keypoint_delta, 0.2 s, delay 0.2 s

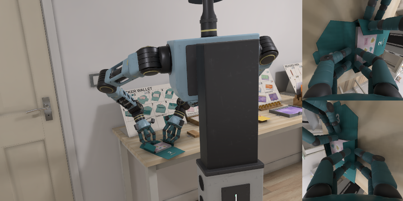R 53 521 1292, -47 80 -38, 62 60 50, 7, tips 19 -12 131, 19 12 132, -19 12 131, -19 -11 131. L -48 530 1282, 34 84 -42, 53 -54 -65, 6, tips 19 12 131, 19 -11 131, -19 -11 131, -19 12 131. Base. Camera 1350, -2 22 97, 100 8 0

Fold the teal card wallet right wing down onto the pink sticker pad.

R497500498502502502496497498t500500500i500500500m500499500r500500500 L500503500507494492495506506t500500500i500489503m500489503r500499500 B500500500
